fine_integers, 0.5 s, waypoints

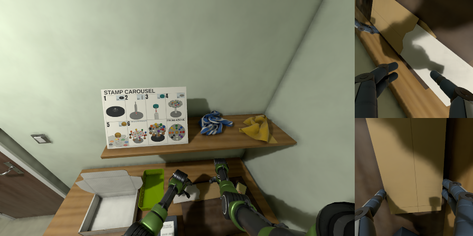R 502 -377 24, 1 0 -100, 100 1 1, 113, tips 0 -66 145, 12 64 147, -12 64 147. L 520 -133 65, 30 -47 -83, -44 70 -56, 66, tips 0 42 146, 12 -40 147, -12 -40 147. Base. Camera 122 -15 999, 80 -10 -58, -13 -99 0
50185,-37653,2382,22029,22307,132,11289,0,-6562,14521,1152,6446,14690,-1151,6427,14688,51972,-13257,6536,-7932,27455,-8327,6555,0,4248,14561,1151,-4017,14675,-1151,-4017,14675,0,0,0

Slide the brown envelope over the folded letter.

50127,-37441,2284,22083,22253,160,9777,0,-5137,14785,1152,5323,14898,-1152,5325,14897,52093,-4705,6017,-7929,27441,-8349,6502,0,4206,14591,1152,-4065,14704,-1151,-4065,14704,-11,7,0
